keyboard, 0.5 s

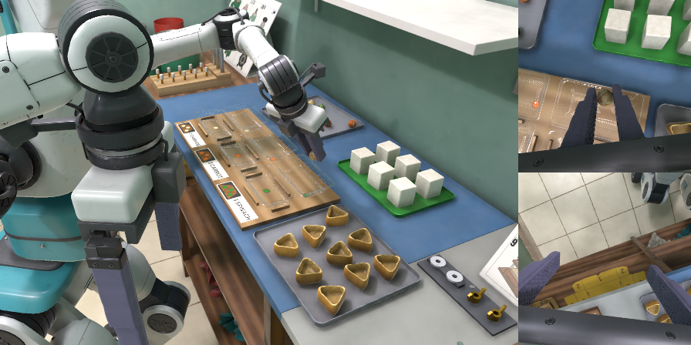R -116 355 323, 0 100 0, 9 0 100, 128. L 125 515 869, 35 86 36, 70 1 -71, 23. Base. Camera 616, -1 55 84, 100 1 0

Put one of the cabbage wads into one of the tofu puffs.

L> a4 f9 s132 x1
